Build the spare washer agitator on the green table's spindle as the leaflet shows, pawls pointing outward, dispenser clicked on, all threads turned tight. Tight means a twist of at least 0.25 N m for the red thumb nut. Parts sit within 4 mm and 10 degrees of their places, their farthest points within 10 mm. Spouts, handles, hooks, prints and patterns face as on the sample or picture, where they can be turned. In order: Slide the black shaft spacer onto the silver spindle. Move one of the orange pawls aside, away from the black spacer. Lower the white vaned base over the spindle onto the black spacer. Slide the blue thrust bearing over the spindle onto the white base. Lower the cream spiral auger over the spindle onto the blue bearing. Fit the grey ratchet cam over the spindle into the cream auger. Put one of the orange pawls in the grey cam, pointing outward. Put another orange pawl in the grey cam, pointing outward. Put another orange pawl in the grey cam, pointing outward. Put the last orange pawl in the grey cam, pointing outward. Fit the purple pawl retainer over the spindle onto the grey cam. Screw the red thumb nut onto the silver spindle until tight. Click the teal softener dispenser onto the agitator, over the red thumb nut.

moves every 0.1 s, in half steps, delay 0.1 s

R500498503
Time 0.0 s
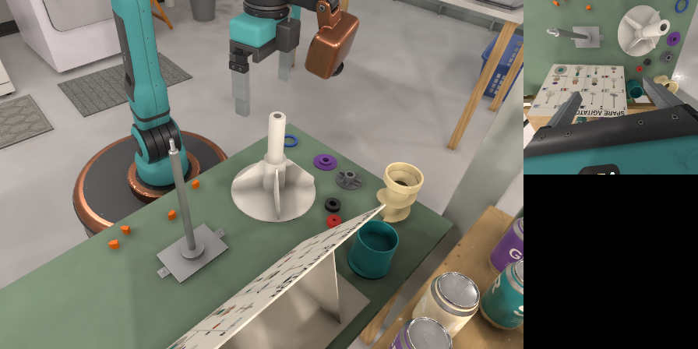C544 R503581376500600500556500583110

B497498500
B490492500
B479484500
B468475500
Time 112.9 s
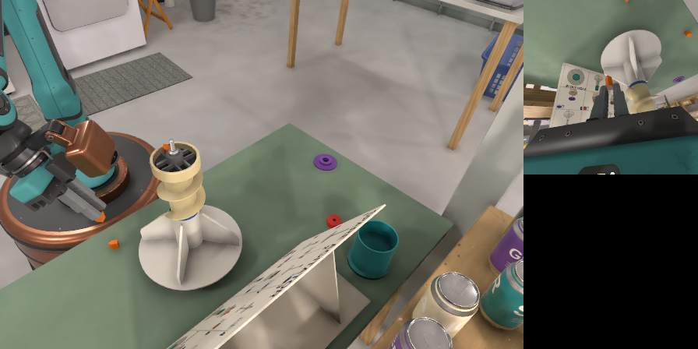C544 R432626356554584497505500600010

R546396522500446500500
R551406525500446500500
R556418526500448500500
R564428529501448499500
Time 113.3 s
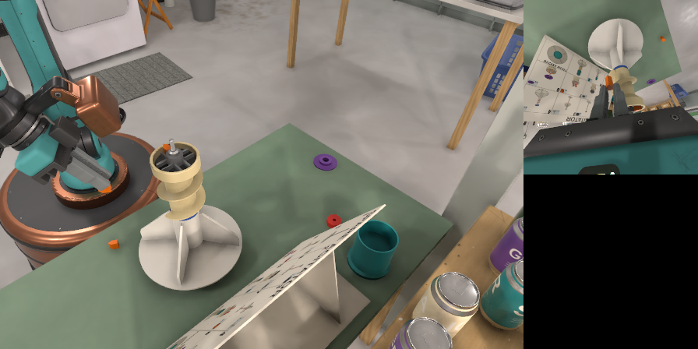C544 R439611359552584512477500597010

R568438530501448499500
R575450532501446499500
R578462531501448499500
R575474532501452499500
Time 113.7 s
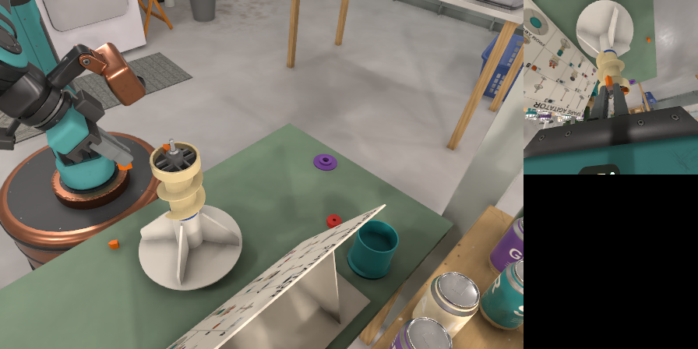C544 R449602364547584526451500587010

R567482529500460500500
R551490522500470500500
R534492517500480500500
R519496510
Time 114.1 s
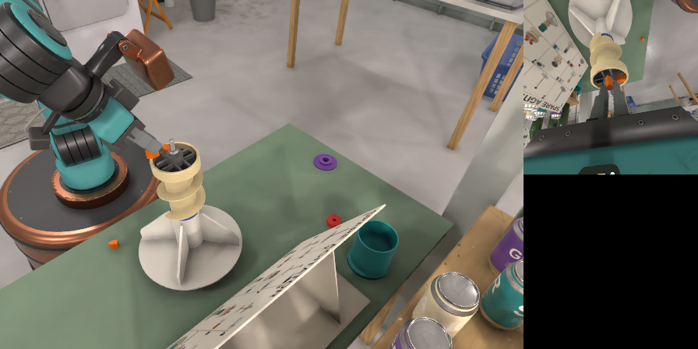C544 R459599367541584535434500575010

hold
hold
R501498504
hold
hold
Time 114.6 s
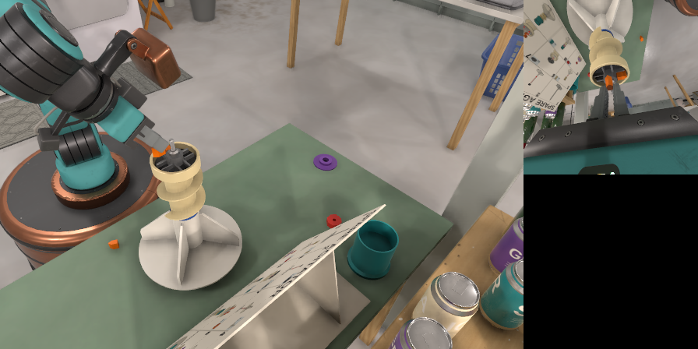C544 R461599368540584537432500573010

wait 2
R500500503
R500506503
R500510503
R500512503
R500512503
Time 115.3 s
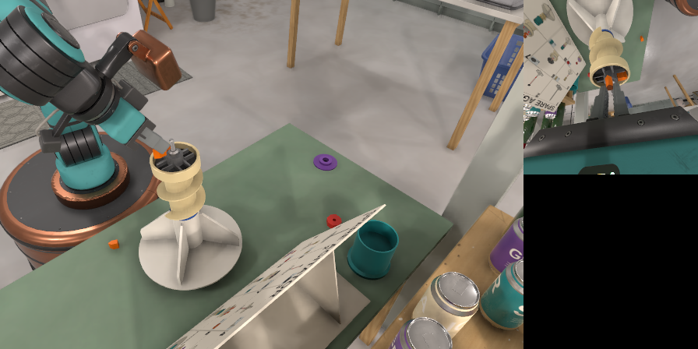C544 R461600368540584537432500573010

R500510503
R501510504
R503510506
R503510506
